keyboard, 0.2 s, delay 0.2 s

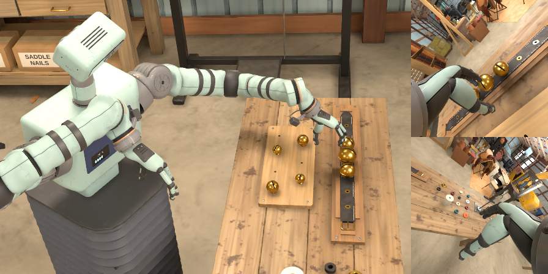R -213 944 1045, 0 100 0, 79 0 -61, 81, tips 13 -10 103, 18 89 104, 3 90 105. L 243 1220 1484, 1 100 -1, -99 1 17, 56, tips 12 -5 104, 18 -74 105, 3 -74 106. Base. Camera 2123, -7 61 79, 99 11 0

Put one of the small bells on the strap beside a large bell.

L> a21 f9 w32
